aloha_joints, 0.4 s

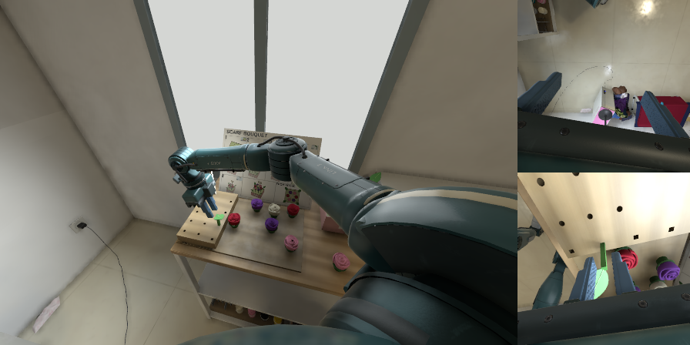R joints 79 18 -93 59 -95 94 0, 538 -164 110, -20 -17 -97, 65 -76 0, 23. L joints 121 87 -89 133 115 -112 79, 268 337 359, 0 -1 -100, -48 88 -1, 110. Torso joints 414. Base. Head -36 37. Camera 100 -51 596, 65 -46 -60, -58 -81 0
[2.118, 1.527, -1.555, 2.318, 2.000, -1.952, 1.372, 1.00, 1.380, 0.321, -1.628, 1.025, -1.664, 1.640, 0.008, 0.21, 0.414, 0.000, 0.000, 0.000, -0.621, 0.647]

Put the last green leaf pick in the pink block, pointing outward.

[2.117, 1.528, -1.555, 2.317, 1.999, -1.952, 1.371, 1.00, 1.334, 0.355, -1.650, 1.093, -1.708, 1.567, 0.046, 0.21, 0.414, 0.000, 0.000, 0.000, -0.620, 0.647]
